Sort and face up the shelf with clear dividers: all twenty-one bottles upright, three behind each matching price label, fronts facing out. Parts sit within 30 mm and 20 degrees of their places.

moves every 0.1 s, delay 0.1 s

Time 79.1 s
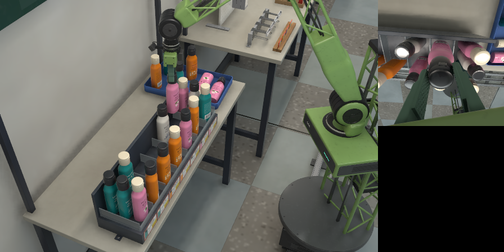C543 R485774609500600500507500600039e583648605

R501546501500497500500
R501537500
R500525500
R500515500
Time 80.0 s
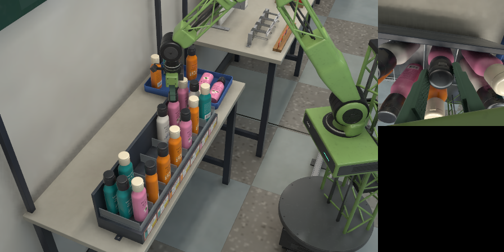C543 R485796609500600500503500600039e571656606

hold
hold
hold
hold
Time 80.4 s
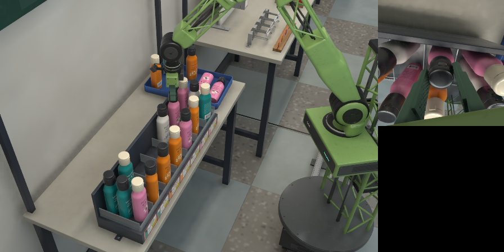C543 R485796609500600500502500600043e571656606

hold
hold
hold
hold
R500494500
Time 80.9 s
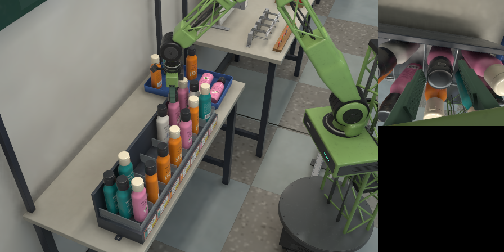C543 R485796609500600500502500600058e571656606

R500488500
R500480500500501500500
R502476499500502499500
R510478495500503500500
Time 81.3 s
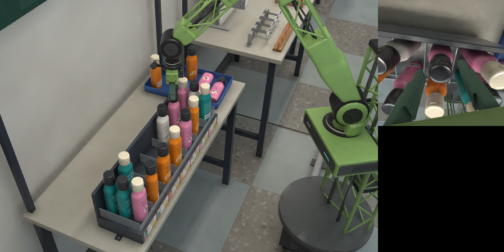C543 R485790609500600500503500600058e575653606

R520484491500503500500
R531490486500504500500
R537496484500505500500
R535499484500504500500
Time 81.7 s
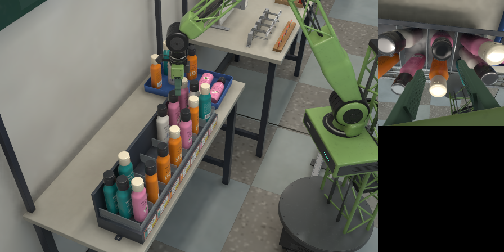C543 R495784605500600500508500600058e586646603

R528500487
R518501492500501499500
R512499495
hold
